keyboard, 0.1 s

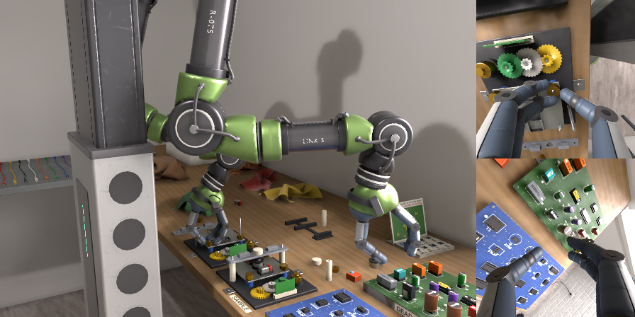R 295 381 845, 41 91 -1, 91 -41 -8, 37, tips 0 -28 145, 12 27 146, -12 26 146. L -89 489 1180, 0 100 0, -97 0 -25, 9, tips 0 15 143, 12 -18 146, -12 -4 140. Base. Camera 1330, 0 22 98, 100 2 0

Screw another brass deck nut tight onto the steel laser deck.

R> x1 L> d1 r9 z14 thumb 0 3 1 index 0 -3 0 middle 0 -8 2
